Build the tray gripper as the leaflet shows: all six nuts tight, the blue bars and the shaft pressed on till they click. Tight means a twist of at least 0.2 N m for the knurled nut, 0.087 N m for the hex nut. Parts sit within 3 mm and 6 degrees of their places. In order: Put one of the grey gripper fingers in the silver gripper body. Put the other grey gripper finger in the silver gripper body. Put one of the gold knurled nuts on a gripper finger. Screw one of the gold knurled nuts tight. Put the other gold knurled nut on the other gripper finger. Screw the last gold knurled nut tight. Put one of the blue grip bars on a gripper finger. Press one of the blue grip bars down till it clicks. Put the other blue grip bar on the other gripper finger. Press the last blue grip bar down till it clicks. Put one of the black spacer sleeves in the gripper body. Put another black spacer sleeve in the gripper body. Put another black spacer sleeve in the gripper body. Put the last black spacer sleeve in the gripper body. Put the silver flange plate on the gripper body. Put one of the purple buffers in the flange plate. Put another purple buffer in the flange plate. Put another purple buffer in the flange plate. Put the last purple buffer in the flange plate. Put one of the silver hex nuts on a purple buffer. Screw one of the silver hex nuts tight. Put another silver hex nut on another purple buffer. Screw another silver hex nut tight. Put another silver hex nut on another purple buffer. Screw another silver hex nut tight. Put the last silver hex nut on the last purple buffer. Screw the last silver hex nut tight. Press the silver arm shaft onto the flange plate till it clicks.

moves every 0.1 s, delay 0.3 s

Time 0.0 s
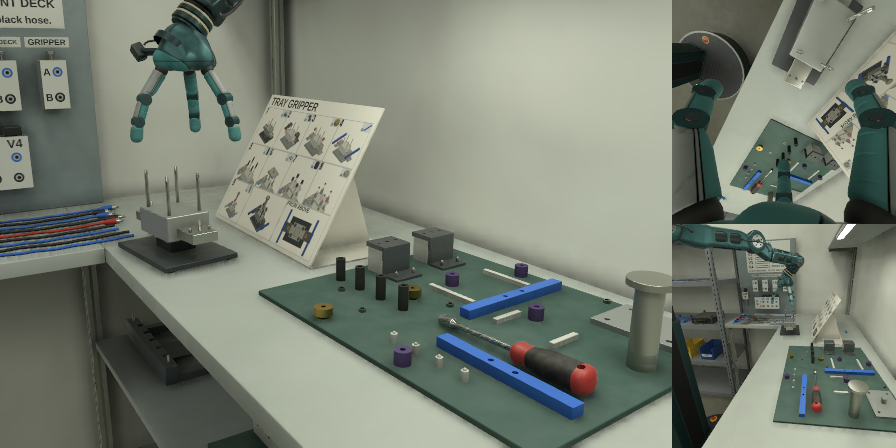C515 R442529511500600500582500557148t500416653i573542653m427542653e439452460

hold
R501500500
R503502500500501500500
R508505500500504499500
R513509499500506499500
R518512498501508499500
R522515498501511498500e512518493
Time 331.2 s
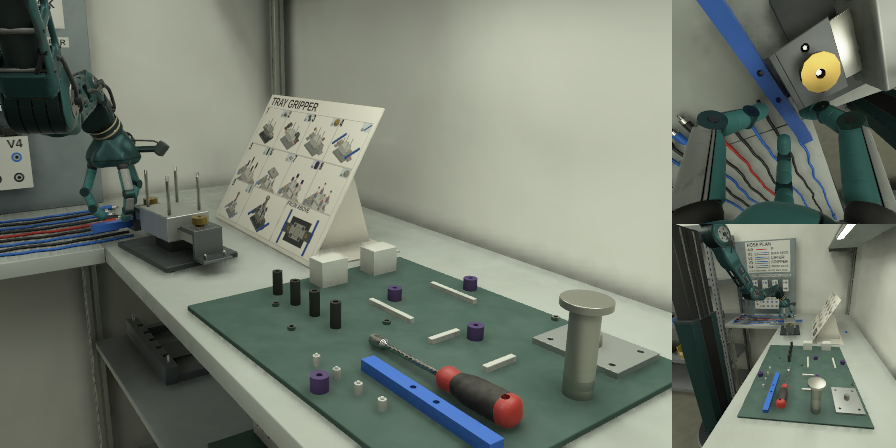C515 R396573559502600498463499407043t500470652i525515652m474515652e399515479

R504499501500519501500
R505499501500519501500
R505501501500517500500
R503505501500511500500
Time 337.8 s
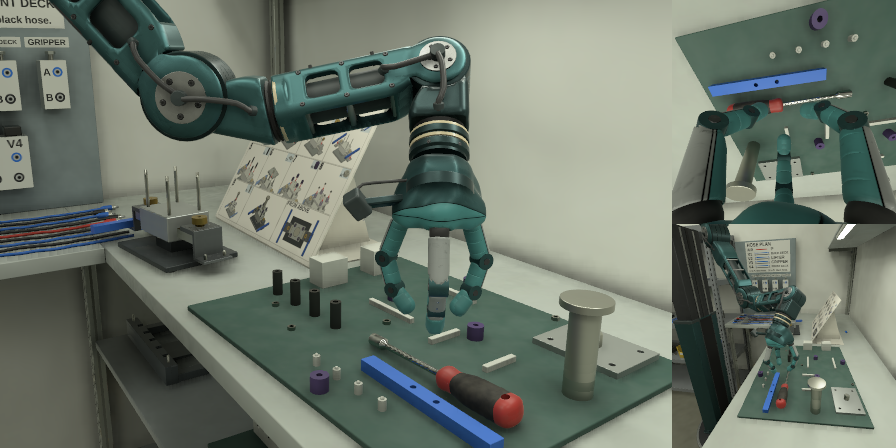C515 R525563407500600501514499599044t500470653i526515652m474515652e461510429

R501503480500520500500
R500503483500519499500
R500503486500519499500
R501503488501520499500
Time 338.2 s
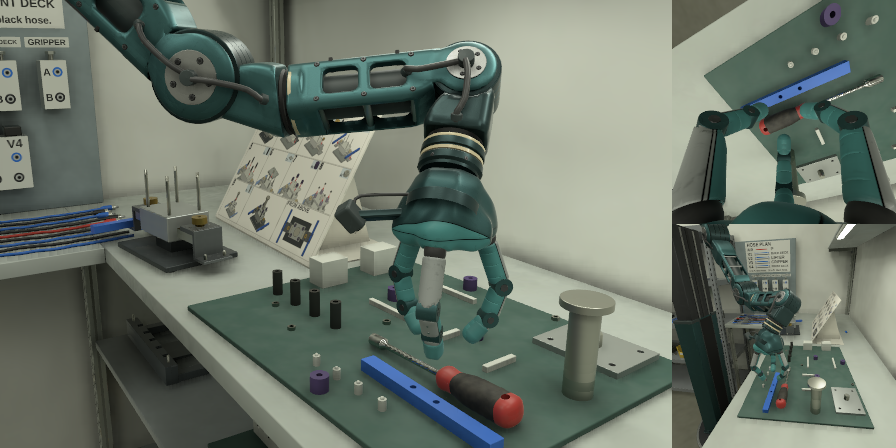C515 R525564396501600502541498591044t500470653i526515652m474515652e466504422

R501502490501520498500
R501503493500519497500
R500503495500519497500
R501503495500519497500
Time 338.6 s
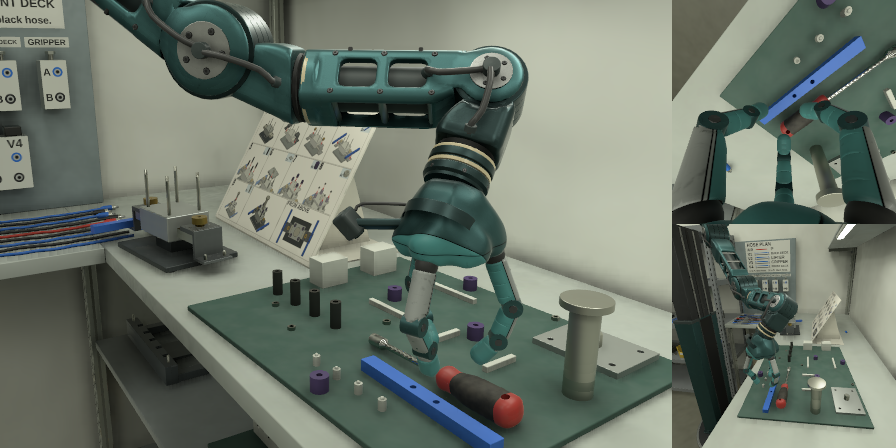C515 R525566390503600502565497576044t500470653i526515652m474515652e471498417

R501504496500519496500
R501504497500519495500
R501505498500519494500
R502505498500519493500
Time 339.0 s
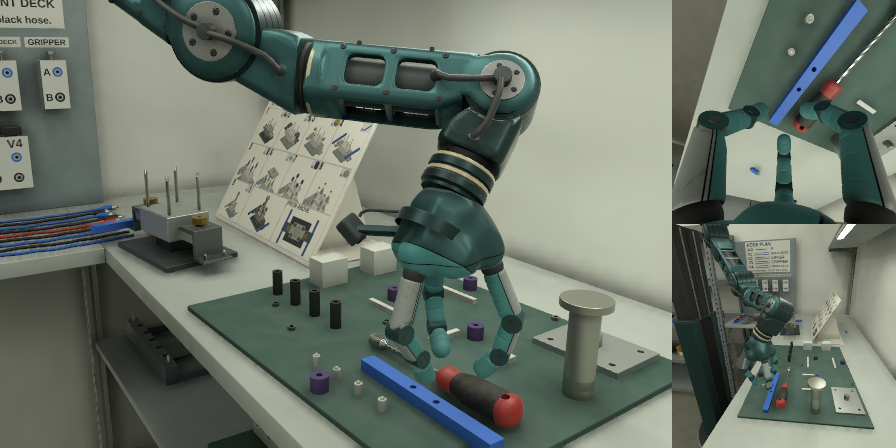C515 R526567388508600500583493555044t500470653i526515652m474515652e473494414

R502505498500518492500
R502505498500517491500
R501504499501517491500
R501503499501518491500
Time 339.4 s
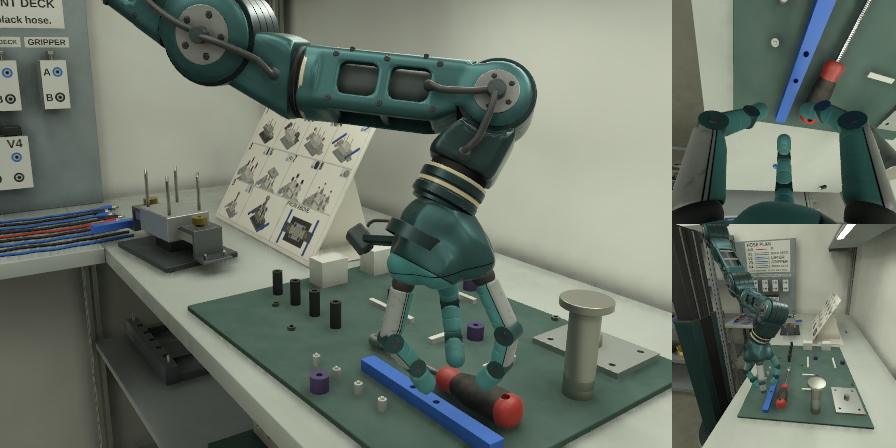C515 R527569386517599496594485530044t500470653i526515652m474515652e472495412

R501503499502518491500
R500503500502517491500
R499502500503517492500
R499501500504518493500
